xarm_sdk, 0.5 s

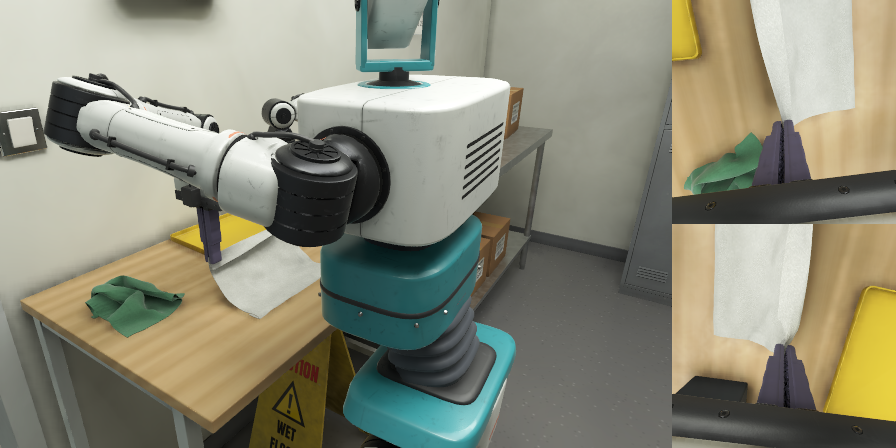R 447 -209 97, 0 0 -100, 100 -5 0, 2. L 458 16 98, -1 0 -100, -100 5 1, 3. Base. Camera -230 632 536, 49 -78 -38, -85 -53 -1
right.set_servo_cartesian([446.5, -209.1, 97.4, -179.7, 0.0, 87.2])
right.set_gripper_position(17)
left.set_servo_cartesian([457.6, 16.1, 98.3, 179.6, 0.1, -92.9])
left.set_gripper_position(18)
base.move(0.0, 0.0, 0.0)

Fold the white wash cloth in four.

right.set_servo_cartesian([494.4, -211.4, 60.1, -180.1, 0.0, 87.1])
right.set_gripper_position(8)
left.set_servo_cartesian([505.3, 14.1, 60.7, 179.9, 0.0, -92.9])
left.set_gripper_position(27)
base.move(0.0, -0.1, 0.0)
